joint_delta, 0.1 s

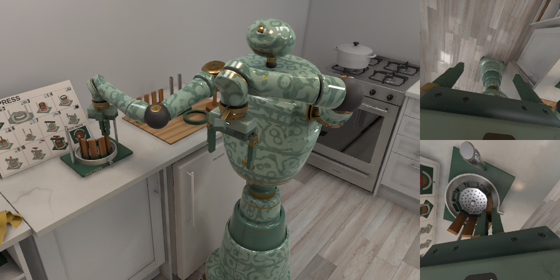R joints 79 2 78 91 60 128 15, 382 -564 133, 0 0 -100, -51 86 0, 9. L joints 130 23 -107 73 163 -121 89, 505 145 379, 0 0 -100, 0 -100 0, 110. Torso joints 395. Base. Camera 1154 562 894, -68 -51 -52, -61 79 2

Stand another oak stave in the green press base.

R483498502501521495506491 B500500500
